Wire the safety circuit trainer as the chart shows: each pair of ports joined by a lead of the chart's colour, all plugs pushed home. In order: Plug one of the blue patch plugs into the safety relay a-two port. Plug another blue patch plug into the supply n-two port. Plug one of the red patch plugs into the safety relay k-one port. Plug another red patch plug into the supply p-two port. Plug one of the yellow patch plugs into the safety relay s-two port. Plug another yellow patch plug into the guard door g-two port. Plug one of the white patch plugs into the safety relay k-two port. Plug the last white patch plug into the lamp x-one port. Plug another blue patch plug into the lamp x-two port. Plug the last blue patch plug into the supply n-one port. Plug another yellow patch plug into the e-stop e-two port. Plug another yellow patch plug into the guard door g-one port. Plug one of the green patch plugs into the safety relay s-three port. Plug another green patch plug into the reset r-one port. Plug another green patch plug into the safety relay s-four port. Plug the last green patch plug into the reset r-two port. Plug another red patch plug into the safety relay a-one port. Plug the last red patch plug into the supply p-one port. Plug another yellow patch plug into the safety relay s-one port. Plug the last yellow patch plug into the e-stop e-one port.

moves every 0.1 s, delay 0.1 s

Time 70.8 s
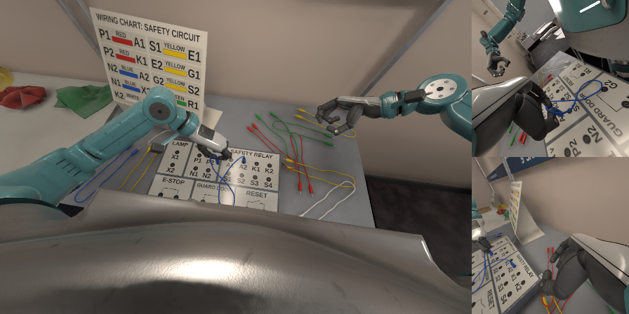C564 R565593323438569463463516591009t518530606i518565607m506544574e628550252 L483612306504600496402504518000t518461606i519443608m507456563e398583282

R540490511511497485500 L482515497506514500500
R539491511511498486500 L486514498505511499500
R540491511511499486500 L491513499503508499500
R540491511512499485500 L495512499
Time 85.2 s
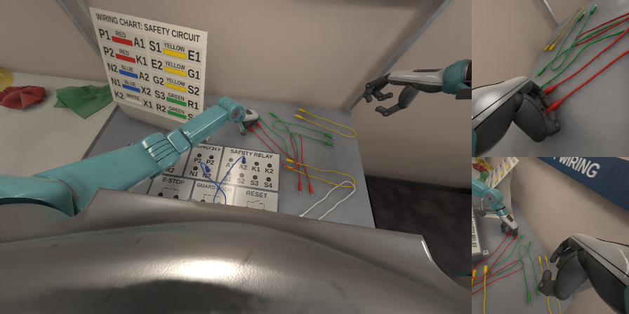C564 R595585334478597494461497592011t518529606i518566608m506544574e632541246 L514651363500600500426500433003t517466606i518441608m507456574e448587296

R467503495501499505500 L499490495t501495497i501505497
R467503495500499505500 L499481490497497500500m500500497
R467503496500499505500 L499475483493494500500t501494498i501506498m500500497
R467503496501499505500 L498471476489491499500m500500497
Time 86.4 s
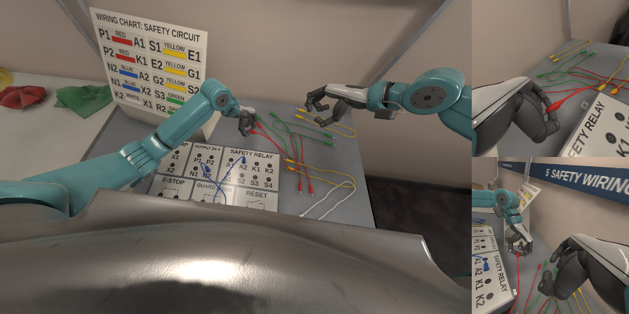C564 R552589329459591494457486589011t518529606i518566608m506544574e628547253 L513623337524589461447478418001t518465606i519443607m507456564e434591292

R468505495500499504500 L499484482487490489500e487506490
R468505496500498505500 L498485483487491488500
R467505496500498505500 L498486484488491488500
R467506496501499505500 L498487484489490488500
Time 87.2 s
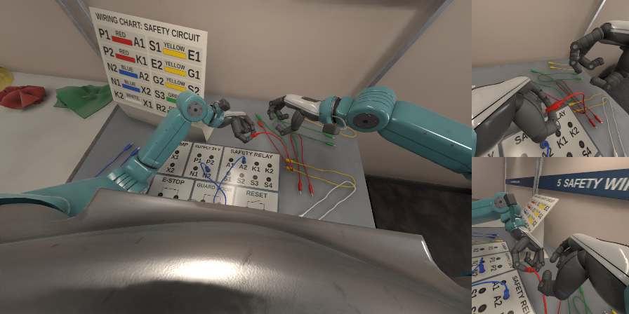C564 R525594325448585493455480587011t518529606i518566608m506544574e620558263 L513609322564556448462465414002t518465606i519443607m507455563e426599278

R487504498 L499495493495495493500
R493504499 L500497496
L500499498499499499500
hold
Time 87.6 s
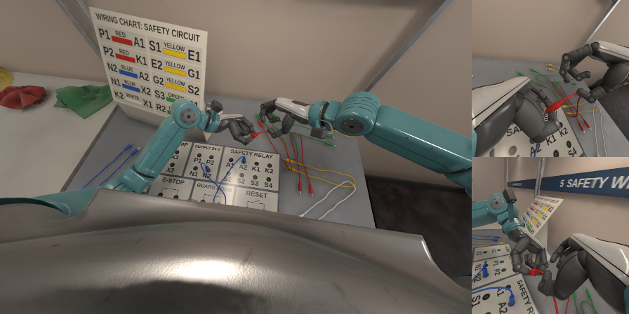C564 R520595324447584493455479587011t518529606i518566608m506544574e617562265 L513607320572547450464463414002t518465606i519443607m507455563e424602271

R500500500
hold
hold
hold
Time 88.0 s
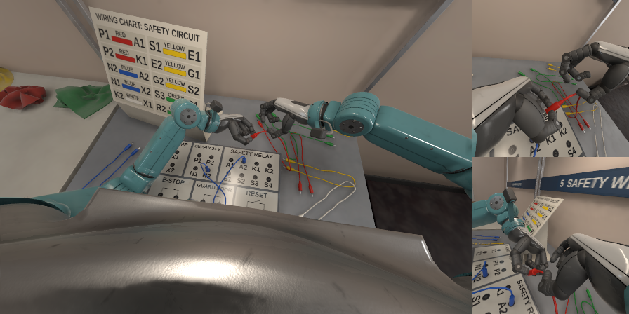C564 R520595324447584493455479587011t518529606i518566608m506544574e617562265 L513607320572547449464463414002t518465606i519443607m507455563e424602271

hold
hold
hold
hold
R497503499501501502500
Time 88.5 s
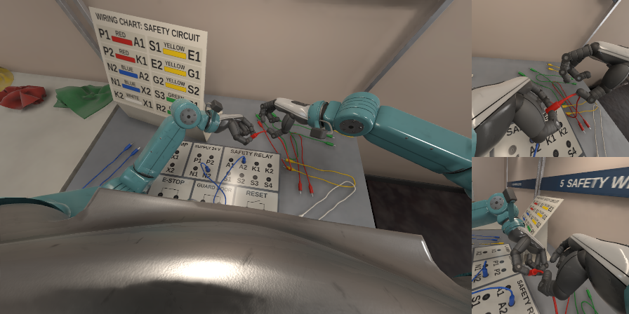C564 R520595324447584493455479587011t518529606i518566608m506544574e617562265 L513607320572547449464463414002t518465606i519443607m507455563e424602271

R495507498502502504500
R493509497503503506500
R493509497504503506500
R493509496503502505500
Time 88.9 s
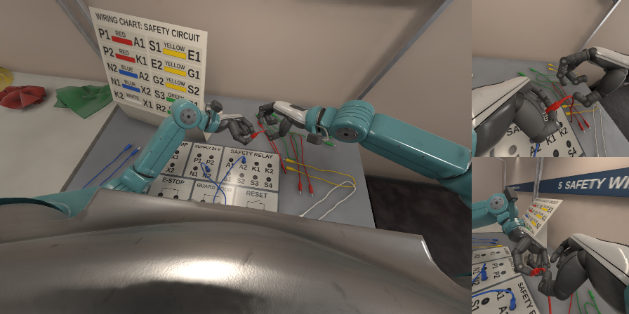C564 R519598324442582496459475587011t517529606i518566608m506544574e617565263 L513607320572547449464463414002t517465606i519443607m507455563e424602271

R493509496502501503500
R493508497
R493507498500501501500
Rt501499501
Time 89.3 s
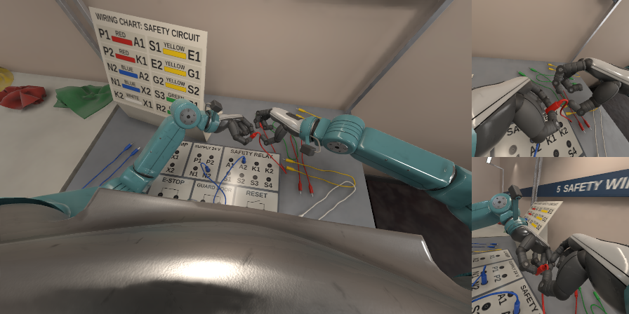C564 R516601322438579500462470587011t517529606i518566608m506544574e615570260 L513607320572547449464463414002t517465606i519443607m507455563e424602271

hold
hold
hold
hold
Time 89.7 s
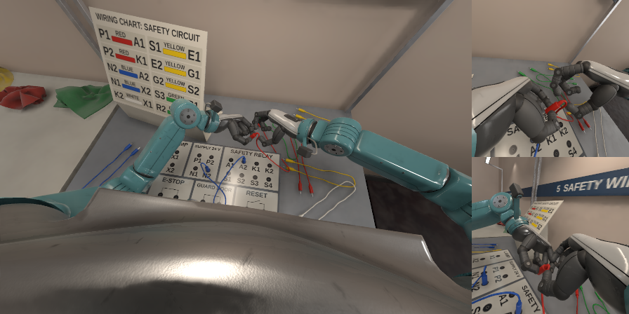C564 R515602322438578500463470588011t518528606i518566608m506544574e614572260 L513607320572547449464463414002t517465606i519443607m507455563e424602271

R498502500t500504500i500495500
Rt500505500
R498501501
Ri500495500
Ri501495500
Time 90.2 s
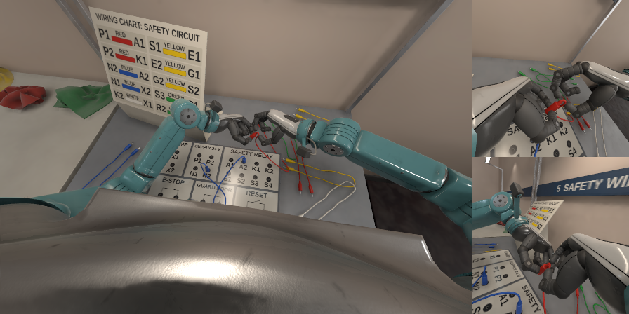C564 R515602322438578500463470588005t517532605i518561608m506544574e614572260 L513607320572547449464463414002t517465606i519443607m507455563e424602271

Rt501501501i501495500
Rt501502501i501495500
Rt501500500i500498499
Rt501505498i501494497m500500498
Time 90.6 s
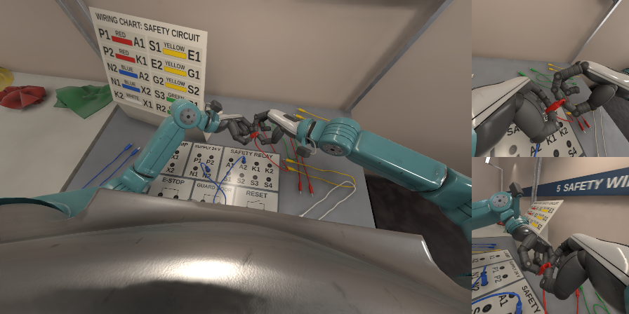C564 R515602322438578500463470588001t517534606i519557608m506544574e614572260 L513607320572547449464463414002t517465606i519443607m507455563e424602271

Rt501509496i501491494m500500497
Rt501510496m500500497
Ri501492496m500500497
Rt501505499i501494498m500500497
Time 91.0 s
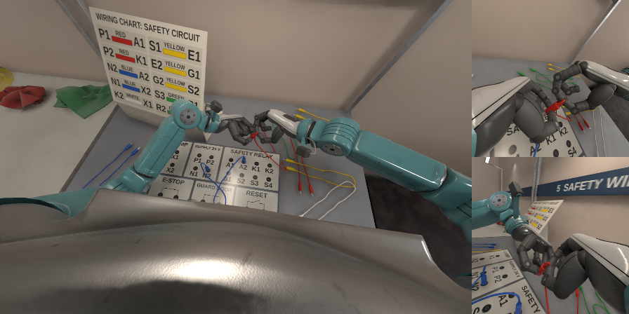C564 R515602322438578500463470588000t518538604i519553606m506544571e614572260 L513607320572547449464463414002t516465606i519443607m507455563e424602271

Rt501506498i501493497m500500497
Rt501507497i501492496m500500497
Ri502491496m500500497
Ri502491495m500500497
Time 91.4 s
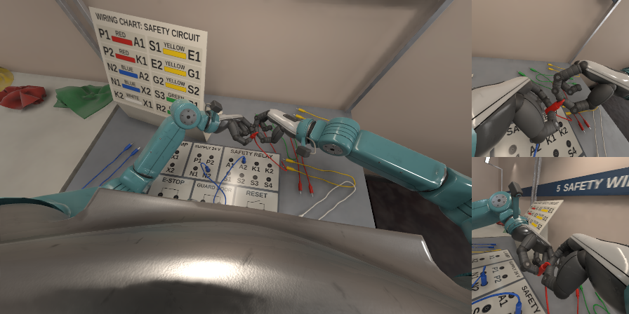C564 R515602322438578500463470588000t517539604i519553607m506544568e614572260 L513607320572547449464463414002t516465606i519443607m507455563e424602271

Rt502508497m500500497
hold
Rm500501498
hold
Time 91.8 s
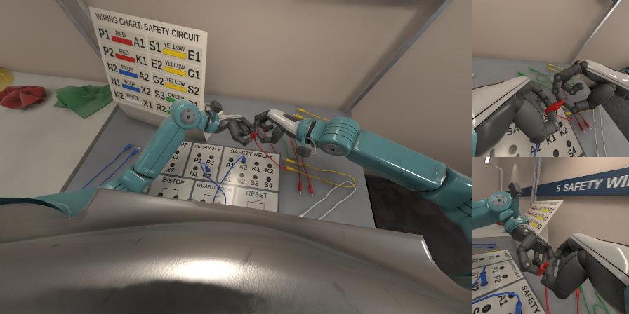C564 R515602322438578500463470588000t517539605i519552607m506544564e614572260 L513607320572547449464463414002t516465606i519443607m507455563e424602271

hold
hold
hold
hold
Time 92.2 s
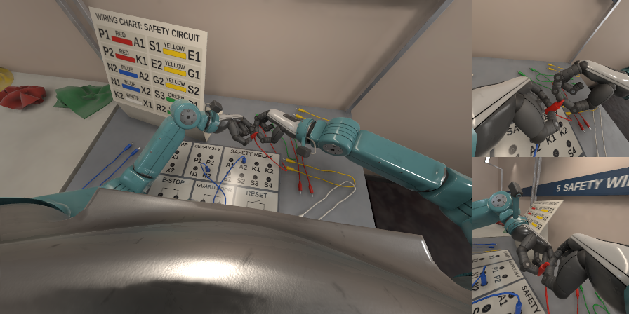C564 R515602322438578500463470588000t517539605i519552608m506545563e614572260 L513607320572547449464463414002t516465606i519443607m507455563e424602271

Rt501509496
hold
Ri502491494
hold
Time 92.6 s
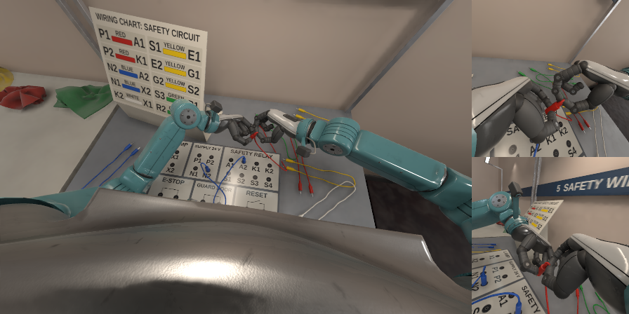C564 R515602322438578500463470588000t517539605i519552608m506545563e614572260 L513607320572547449464463414002t516465606i519443607m507455563e424602271

Ri502490494
hold
hold
Rt501507497i501492495m500500501
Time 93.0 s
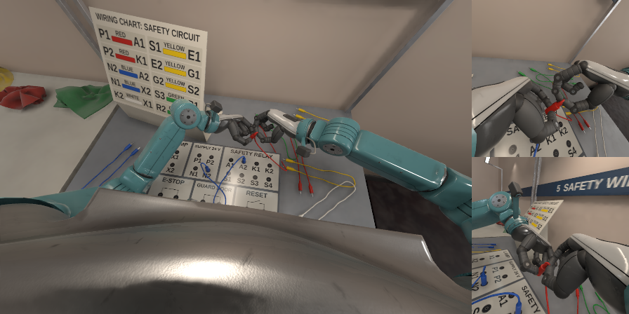C564 R515602322438578500463470588000t517539605i519552608m506545563e614572260 L513607320572547449464463414002t516465606i519443607m507455563e424602271

Rt501501499i500500498m500499505
Rt500495501i499507500m500499507
Rt500493501i499509500m500499509
Rt501492502i499509500 L501500500
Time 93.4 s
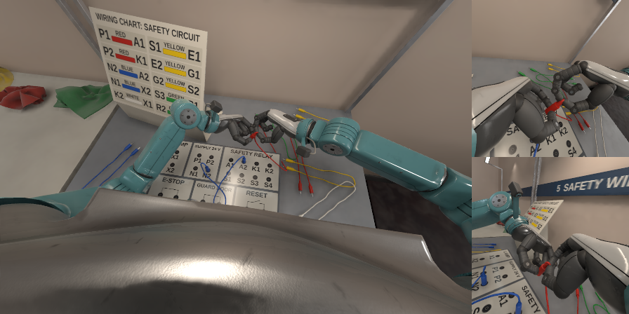C564 R514602322438578500463470588000t517538605i519555607m507544567e614572260 L513607320573547450464463414002t516465606i519443607m507455563e424602271

Rm500500505 Li501505498
Rt500499500i499502500 Lt500499500i500502500
Ri500499500 Lt499502503i499499503m499502512
R499499500 Lt500499503i500501503
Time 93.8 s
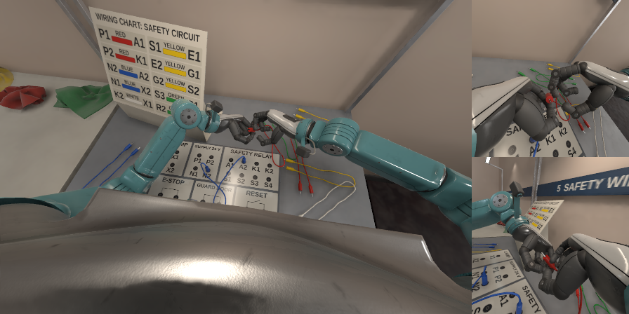C564 R514602322438578500462470588007t518531606i518563607m507543574e614572260 L513607320572547449464463414000t518460604i520448605m507455562e424602271

Lt500498502
Lt500496500
Lt500498498i500503498m500499500
Lt500497498i500504498m500500497
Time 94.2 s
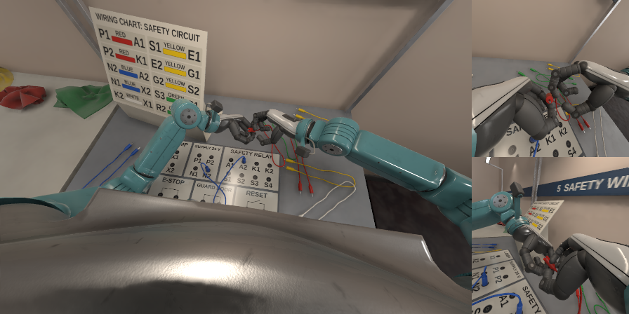C564 R514602322438578500462470588006t517532606i518562607m507543575e614572261 L513607320572547449464463414000t518460607i519448609m506457574e424602271

Lt500498499i500503498
Lm500500497
Lm500500497
hold
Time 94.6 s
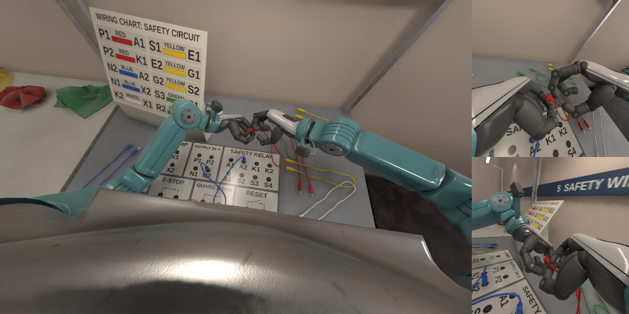C564 R514602322438578500462470588006t517532606i518562607m507543575e614572261 L513607320572547449464463414000t517460606i519448608m506457571e424602271

Lm500500498
R501501499 L501501499
R502503497 L502503497t500498499
R503506494 L504506494i500502499
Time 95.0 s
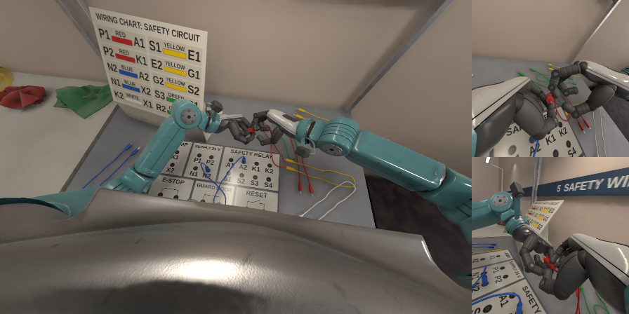C564 R514602322438578500463470588006t517532606i518562607m507543575e614572260 L513607320572547449464463414000t517460606i519448608m506457569e424602271

R505509491 L506509491
R508512488 L508512488t501499499i501501499
R510514486 L509514486
R510516484 L510516485
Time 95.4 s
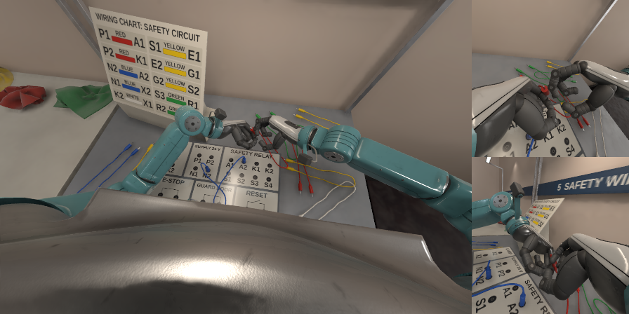C564 R516605318438578500463470588006t517532606i518562607m507543575e616573256 L516611316572547449464463414000t517460606i519448608m506456568e425603268

R511518483 L511517483
R512518483 L512518482
R512518482 L512518482
R511518483 L511518483
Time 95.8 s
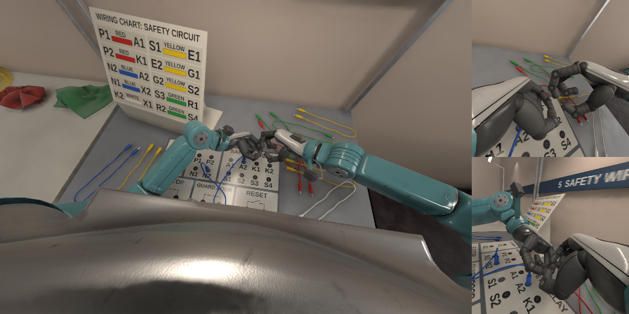C564 R521613311438578500463470588006t517532606i518562607m507543575e619573249 L520618309572547449464463414000t518460606i520448608m506457568e427605261

R510517485 L510516484
R509514487 L509514487
R508511489 L508512489e500501494
R506508492 L505508492e496499500
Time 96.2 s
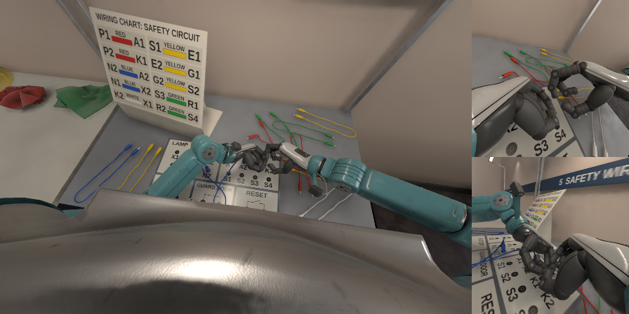C564 R526620305438578500462470588006t517532606i518562607m507543575e621572242 L525625302572547449464463414000t518460606i520448608m506457568e429606256

R503506495 L503505495e494499503
R501503498 L502503498e497499503
hold
hold
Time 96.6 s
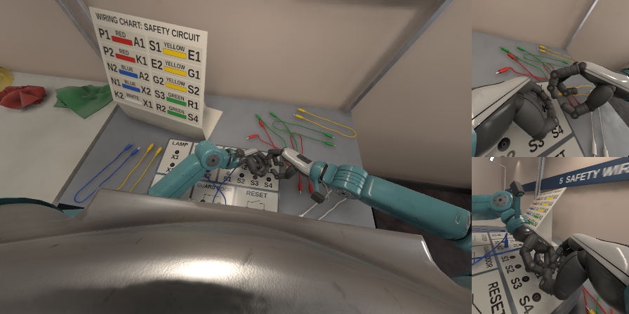C564 R527622302438578500462470588006t517532606i518562607m507543575e622572240 L526627300572547449464463414000t518460606i520448608m506457568e427606256

hold
R507491503500500499500t500497500i500503500 L499491501501499501500t500499499i500501499
R515481506499501498500 L499480502503498503500t500503500i500496500m500500502
R524476510499501496500 L499475506505497505500t500509500i499490500m500500505
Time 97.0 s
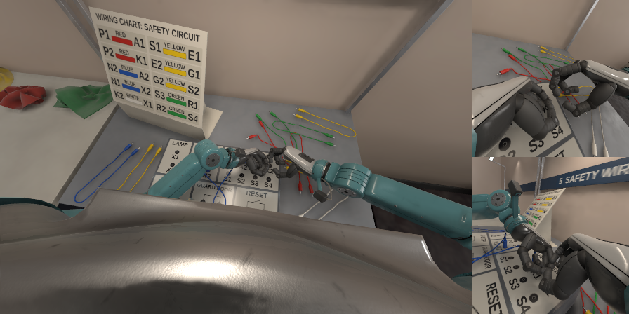C564 R529620303439579500462470588008t517531606i518563607m507543575e623571240 L526625300572549451466463413000t518460606i520448608m506457568e427606256

R532475513499501494500 L498477510507496508500t500511502i499488501m500500506
R537475516498502492500 L497481515507495509500i498491500e504497519
R537476516498502492500 L495486520507495510500t499503500e501494527
R537477516498502493500 L494493523507495511500t500501499e502494525
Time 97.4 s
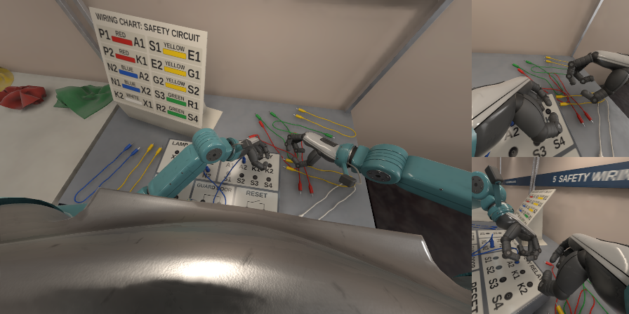C564 R543609309447585500462476589010t518529606i518565608m507543575e629555242 L525616306568562461476469408009t518470608i518436608m506457574e429606261

R539478516498502493500 L494498524507495511500t500500499
R539479516498501493500 L495503524507495511500
R539479516498501492500 L495505524506494511500e505494519
R539479517498501492500 L494508524506494512500e502491523
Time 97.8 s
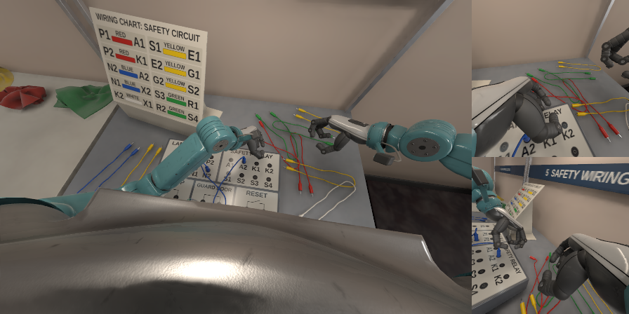C564 R560600316456590499462482591010t518529606i518565608m507543575e632544239 L522616317560575473488475404010t518470606i518435608m506457574e432603270

R537481516498501493500 L493510524506493513500e504492520
R530485513499501495500 L494512524505493513500
R520490508 L495512523505493513500
R510495504 L495513522505493513500
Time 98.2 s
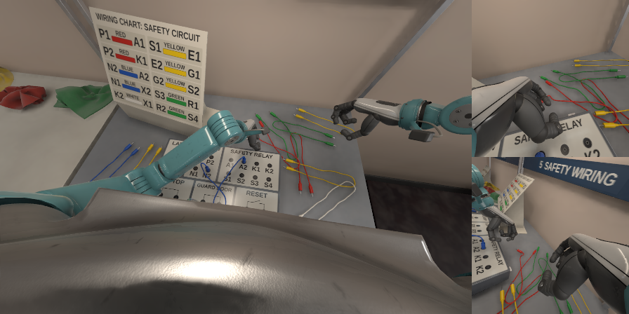C564 R575593322464593498462488592010t518529606i518565608m507543575e633540238 L519621327547587484501482402010t518470606i518435608m506457574e434600278

R504498502 L495514522504492513500
R501500501 L495516522503492513500
L496516521503492514500
L495517521503492514500
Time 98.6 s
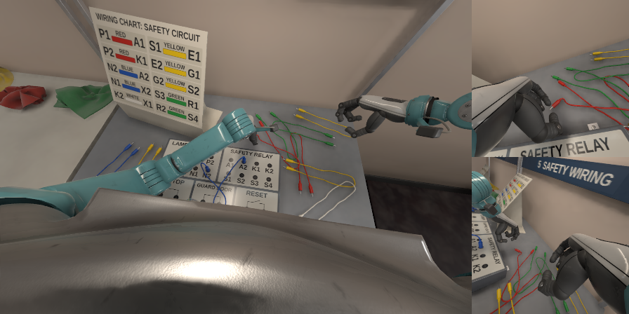C564 R577592322464593498462488592010t518529606i518565608m507543575e633539237 L516628337530595494515488402010t518470606i518435608m506457574e441598282

L495517521503491514500
L496518520502491515500
L496519518501491514500e523486515
L497516513501493511500e517486514
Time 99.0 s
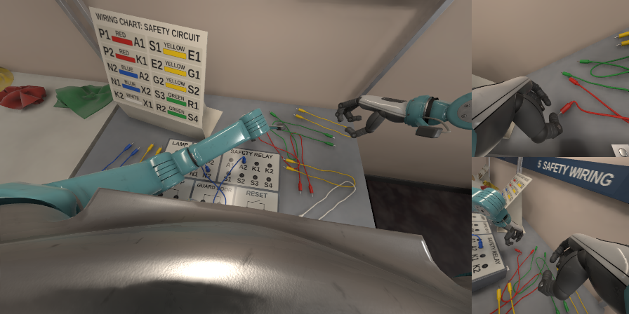C564 R576592322464593498462488592010t518529606i518565608m507543575e633539237 L513636346509600499530496405010t518470606i518435608m506457574e450595287

L498511508501495507500e512490510
L499505503500497504500e506494506
L499502501e501496505
hold
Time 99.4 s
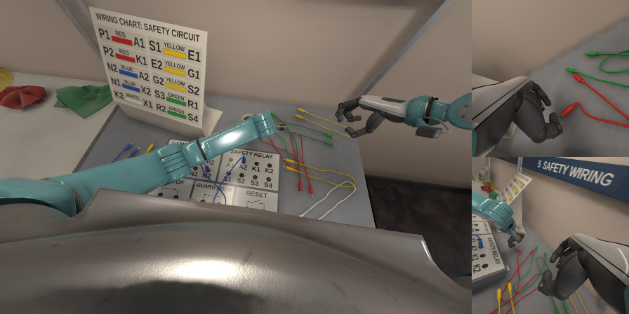C564 R576592322464593498462488592010t518529606i518565608m507543575e633539237 L512640349500600500536500407010t518470606i518435608m506457574e456590291

hold
hold
L504509501e503497503
L508517502500499499500e508494505
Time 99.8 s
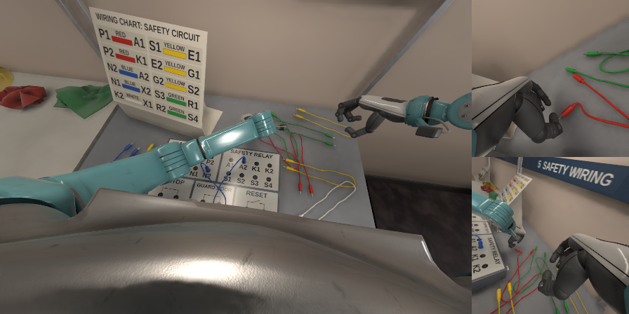C564 R576592322464593498462488592010t518529606i518565608m507543575e633539237 L512640349500600500536500407010t518470606i518435608m506457574e456589292

L507520503e508493505
L505519502e507494504
L502515501e504496503
L500509501e502497502
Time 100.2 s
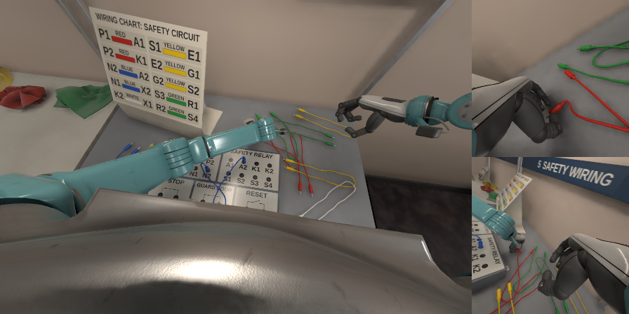C564 R576592322464593498462488592010t518529606i518565608m507543575e633539237 L515649350500600500537500407010t518470606i518435608m506457574e459587294

L500505500e501498501
hold
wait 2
L500501500t500497500i500502501
Lt500495500i500504501e500498503
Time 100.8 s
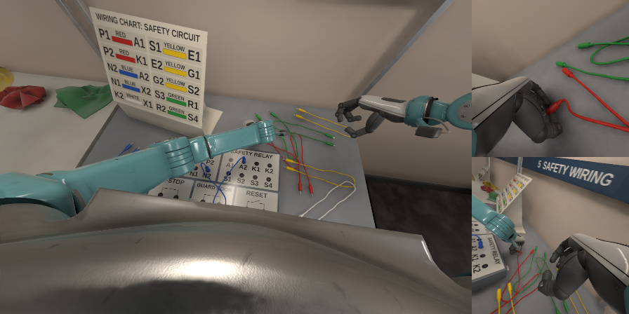C564 R576592322464593498462488592010t518529606i518565608m507543575e633539237 L515651350501600500537500407010t518470606i518436607m506457574e460586294

L500502500i500504501
Li500505500
Li501505500
L500501499t500499500
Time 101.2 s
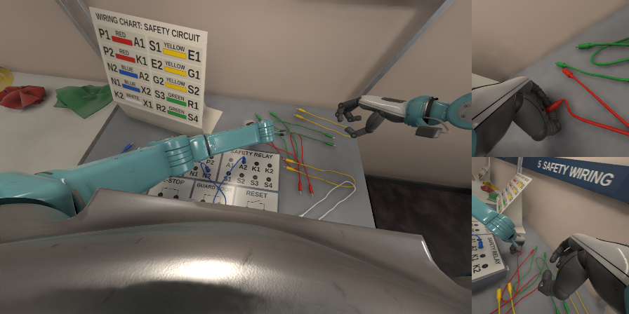C564 R576592322464593498462488592010t518529606i518565608m507543575e633539237 L515650351501600500537500407003t518466607i518439608m506457574e460585295

L500496499t500501499i500501499m500500499
L499489499t500498497i500503498m500500497e495495507
L499479500t501495496i501505496e490489514
L500470500500503500500i501504498m500500497e488487517
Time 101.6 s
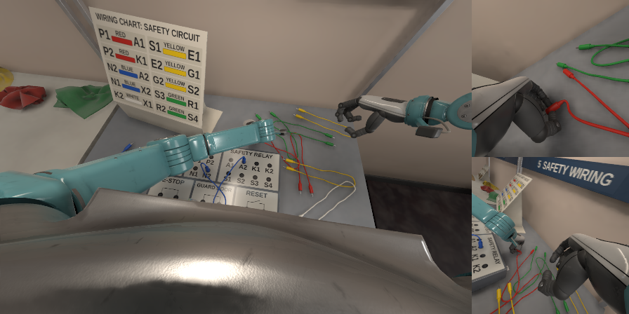C564 R576592322464593498462488592010t518529606i518565608m507543575e633539237 L515648350501600500537500407003t517467606i518441607m506457573e458585296

L500464500500509500500t501494498i501506498m500500497e481489516
L499459500500515500500m500500497e476489515
L496457499500517500500m500500497e474487515
L495455498499516500500t500493498m500500497
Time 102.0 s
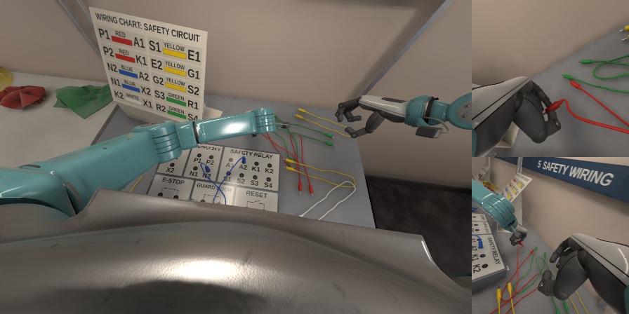C564 R576592322464593498462488592010t518529606i518565608m507543575e633539237 L514634350501600501525500403001t518465605i519442607m506456569e450580303

L492452497499513501500
L490448496500509501500i501506497m500500497
L488447495500505500500e484481513
L486448494499503500500i501507497m500500497e487480513
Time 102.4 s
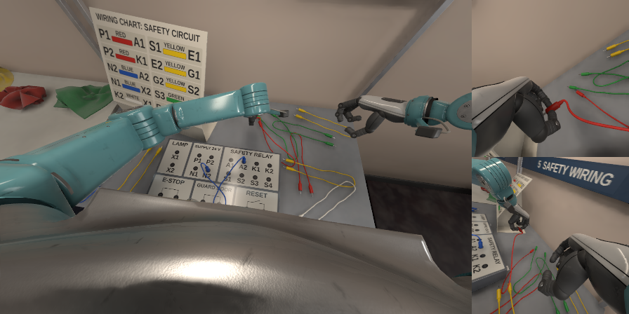C564 R576592322464593498462488592010t518529606i518565608m507543575e633539237 L511613349501600501506501400001t517465606i518442607m506456566e441573309

L484448493e489480511
L484448493e492479510
L483448492t501493497m500499499e491472512
L483449492e487461514
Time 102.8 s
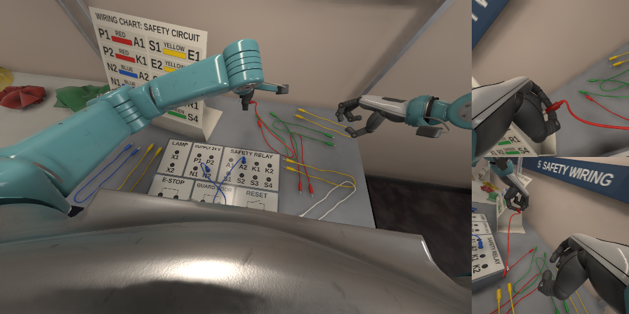C564 R576592322464593498462488592010t518529606i518565608m507543575e633539237 L505590346501600501503500400001t517465606i518443608m506456563e436565313

L483448493e484451514
L482448492e483447511
L483448492e482444507
L484448493499500500500e483443503
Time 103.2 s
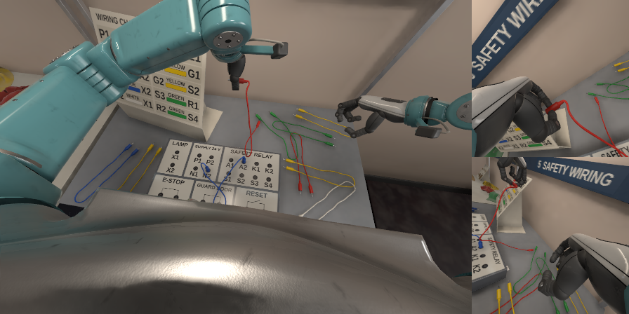C564 R576593322464593498462488592010t518529606i518565608m507543575e633540237 L497569342501600501503501400001t517465606i518443608m506455563e429546319

L486447493e484442498
Re500502499 L487448494e485442492
L489452495e488449489
L492459496e492457488
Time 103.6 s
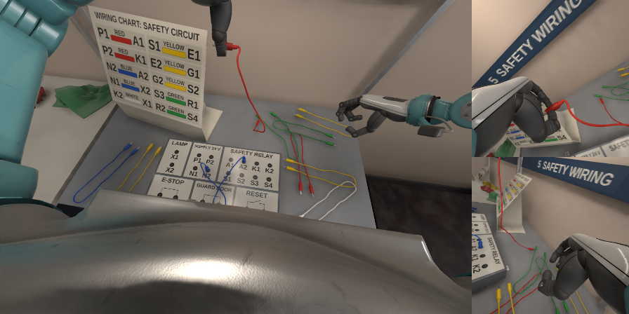C564 R576592322464593498462488592010t518529606i518565608m507543575e633540237 L491546339501600500503500400001t517465606i518443608m506455563e422521318

L495469498e494465488
L497477499e496472489
L498486499e497484493
L499494500e499491496
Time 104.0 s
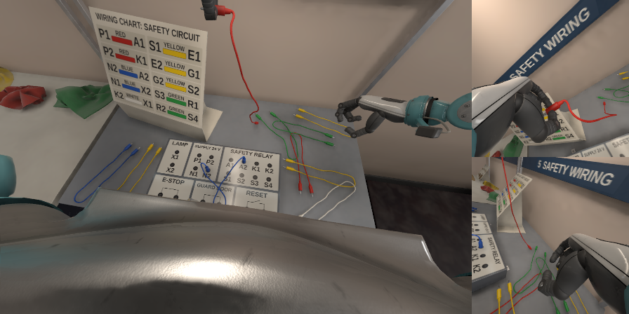C564 R576592322464593498462488592010t518529606i518565608m507543575e633540237 L488532338501600500503500400001t517465606i518443608m506455563e419506313

Le499496498
hold
hold
hold
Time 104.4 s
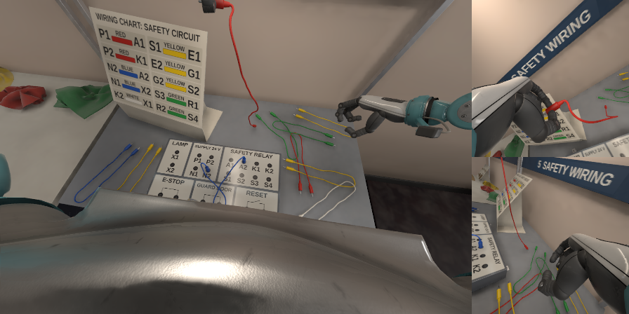C564 R576592322464593498462488592010t518529606i518565608m507543575e633540237 L488531338501600500503500400001t517465606i518443608m506455563e418503312

hold
hold
R497498498501496501500 L508510495499500496500e498497498
R494496495503492502500 L516521490497501492500e497502500
